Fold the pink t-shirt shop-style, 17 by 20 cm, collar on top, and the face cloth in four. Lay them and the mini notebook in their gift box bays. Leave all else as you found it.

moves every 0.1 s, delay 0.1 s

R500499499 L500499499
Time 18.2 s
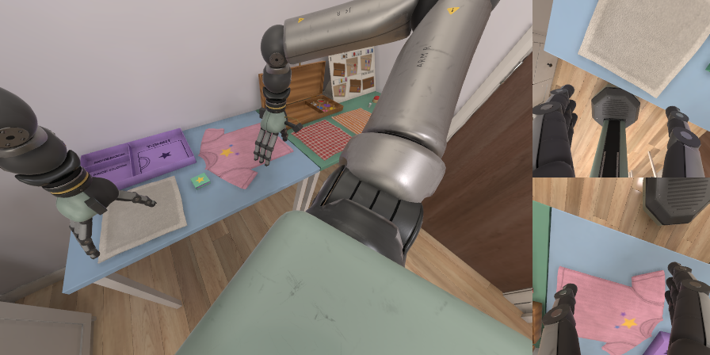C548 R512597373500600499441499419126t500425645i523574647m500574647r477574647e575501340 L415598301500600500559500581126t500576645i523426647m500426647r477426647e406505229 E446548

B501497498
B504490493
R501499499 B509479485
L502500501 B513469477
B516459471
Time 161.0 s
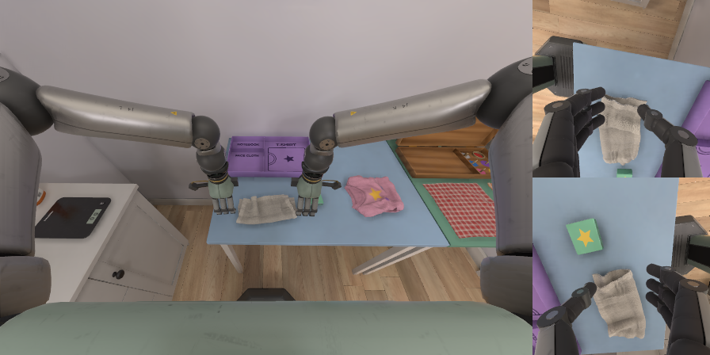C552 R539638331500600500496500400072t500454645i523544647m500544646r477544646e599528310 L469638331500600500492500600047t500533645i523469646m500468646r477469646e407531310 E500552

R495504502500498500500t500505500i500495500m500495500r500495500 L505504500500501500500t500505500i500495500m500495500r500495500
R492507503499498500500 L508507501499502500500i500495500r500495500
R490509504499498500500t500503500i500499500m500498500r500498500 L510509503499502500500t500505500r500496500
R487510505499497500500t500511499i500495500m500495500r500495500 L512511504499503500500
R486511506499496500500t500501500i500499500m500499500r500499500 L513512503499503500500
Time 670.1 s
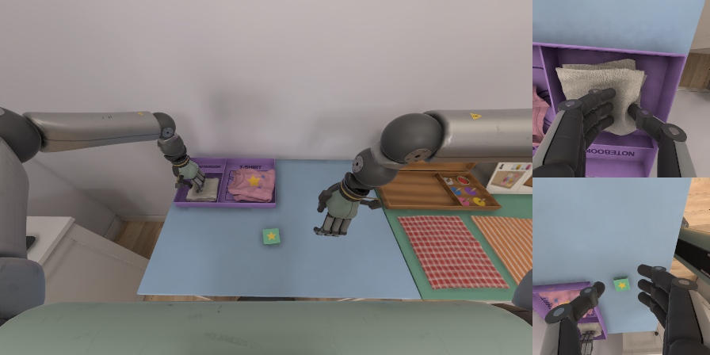C552 R547618305483599500498499400047t500467645i523532647m500532646r477532647e628529288 L427653360501600500400501501028t500522643i523480646m500476647r477480646e395541304 E500552

L500499498500500501500
Lt500505501
L500499499t500502501m500499500
hold
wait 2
L498498499500500501500
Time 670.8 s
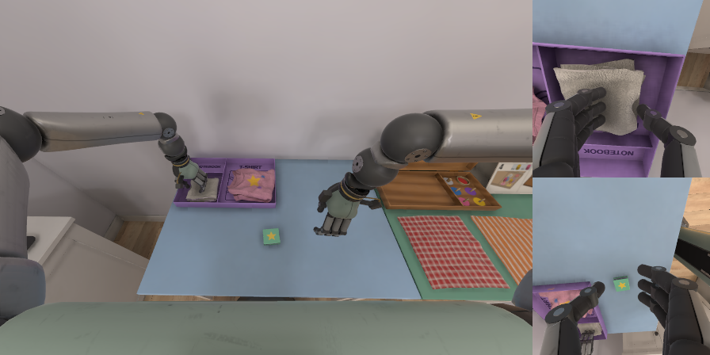C552 R547618305483599500498499400047t500467645i523532647m500532646r477532647e628529288 L427653359500600500400500501044t500532645i523470646m500470646r477470646e395541304 E500552

L495497499500500502500
L493495499500500502500
L493493499500500503500
L495490499
L497487499500500502500
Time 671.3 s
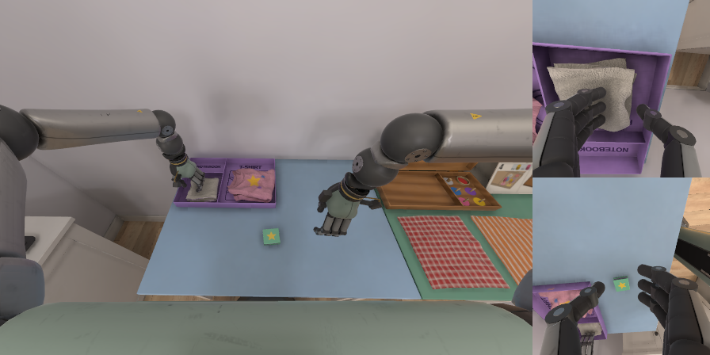C552 R547618305483599500498499400047t500467645i523532647m500532646r477532647e628529288 L424650359496600500400496501044t500532645i523470646m500470646r477470646e395540304 E500552

L498485499
L499484498500500499500
L501485497500500498500
L502486497500500498500e498491497
L502487497500500498500
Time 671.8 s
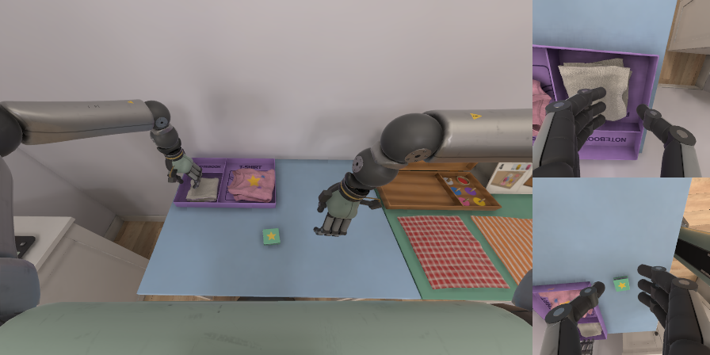C552 R547618305483599500498499400047t500467645i523532647m500532646r477532647e628529288 L424642359497600500400497501044t500532645i523470646m500470646r477470646e393535302 E500552

L503488497500500498500
L504490497
L503493497500500499500
hold
hold
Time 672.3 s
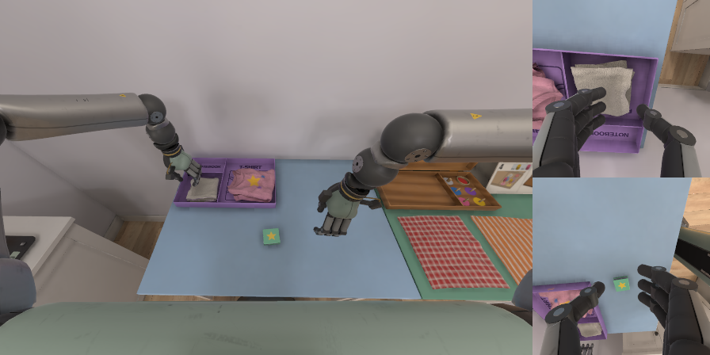C552 R547618305483599500498499400047t500467645i523532647m500532646r477532647e628529288 L425638358500600500400500501044t500532645i523470646m500470646r477470646e392533301 E500552

L500499499
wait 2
L498500500501502498500
L497501500501504496500
L495502501501507495500
L494502502502509494500
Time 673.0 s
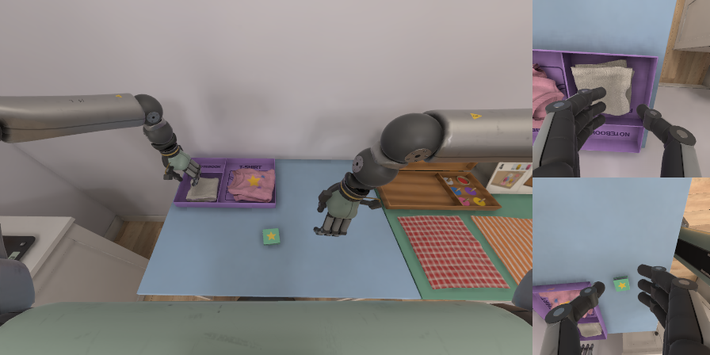C552 R546618305483599500498499400047t500467645i523532647m500532646r477532647e628529288 L424639358504600501400504506044t500532645i523470646m500470646r477470646e389534299 E500552

L492503502502510493500
L492504502502511492500e490512493
L491504502502512492500e490513493
L491504503502512492500
L492504503502512491500
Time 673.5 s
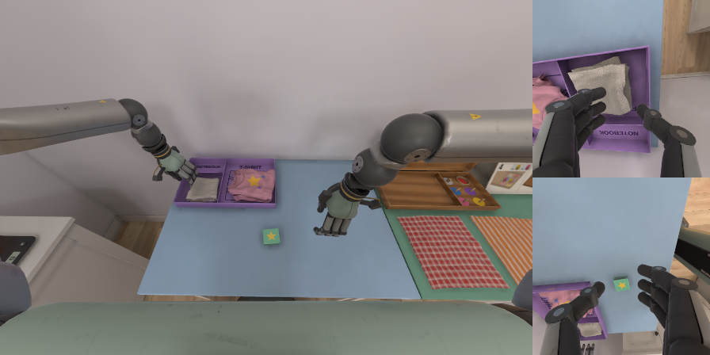C552 R547618305483599500498499400047t500467645i523532647m500532646r477532647e628529288 L420641360518598502405517526044t500532645i523470646m500470646r477470646e384539295 E500552

L492504503502511492500
L492503503502510493500
L494503502502509493500
L495502501502508494500
L496501501501506496500
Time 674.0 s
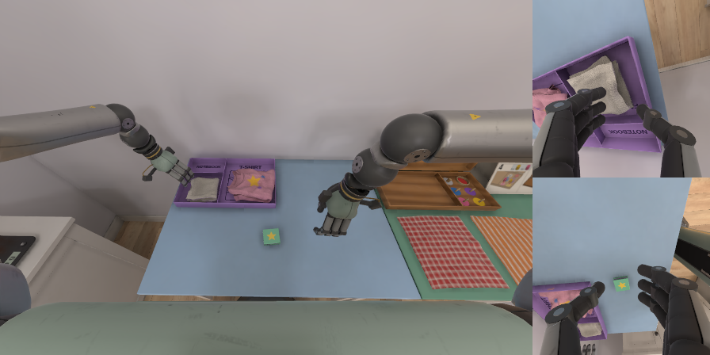C552 R547618305483599500498499400047t500467645i523532647m500532646r477532647e628529288 L417644362532595500415528544044t500532645i523470646m500470646r477470646e383541294 E500552

hold
hold
hold
L503499499500498501500t500496500i500503500m500503500r500503500
L506498499500497503500t500495500i500505500m500505500r500504500
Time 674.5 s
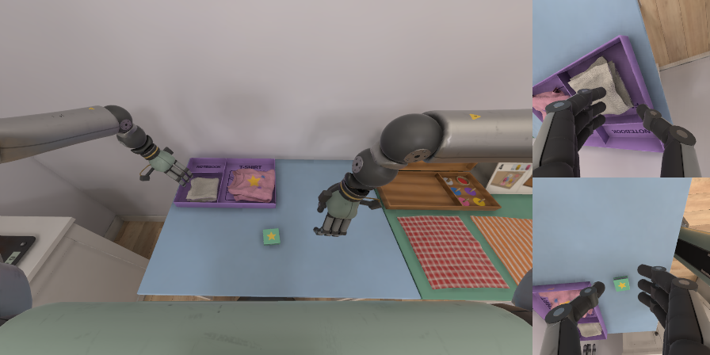C552 R547618305483599500498499400047t500467645i523532647m500532646r477532647e628529288 L416644363534594499417530547044t500532645i523470646m500470646r477470646e384542294 E500552

L508498499499495505500t500495500r500504500
L511497500499494506500t500495500i500505500m500505500r500504500
L512497501499493508500t500495500i500505500m500505500r500504500
L513497501498492508500t500495500i500505500r500504500
L513497501498492508500t500495500i500505500m500505500r500504500
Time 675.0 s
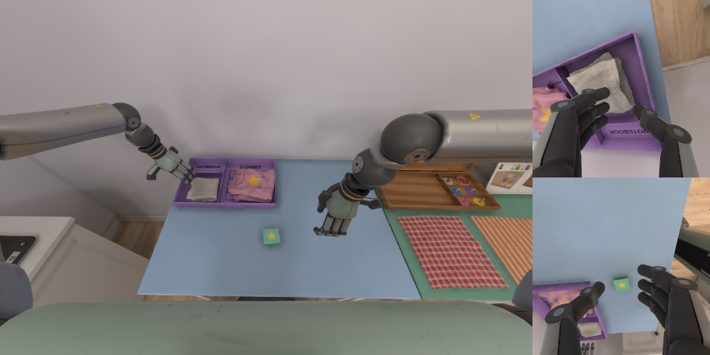C552 R547618305483599500498499400047t500467645i523532647m500532646r477532647e628529288 L421643363523597501410521538030t500525645i523477646m500477646r477475646e387540297 E500552

L512498500498492509500t500495500i500505500m500504500r500504500
L511498500499492509500t500495500i500505500m500504500r500504500
L511499500499492508500t500495500i500505500m500505500r500504500
L510500500499492508500t500495500i500505500r500504500
L509502500500492509500t500495500i500505500m500505500r500504500
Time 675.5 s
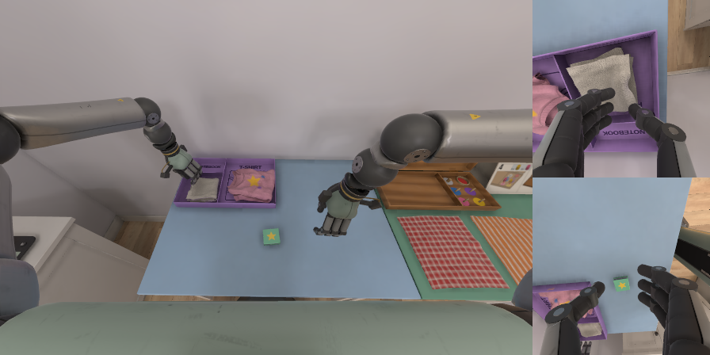C552 R547618305483599500498499400047t500467645i523532647m500532646r477532647e628529288 L426643364508600500403508523018t500518645i523484646m500483646r477481646e393539303 E500552

L509505500500492509500t500495500i500505500m500505500r500504500
L508508501500493509500t500495500i500504500r500504500
L507510501500493509500i500503500m500504500r500504500e522502514
L506511500500494508500t500498500r500504500
L505508500501495506500r500504500
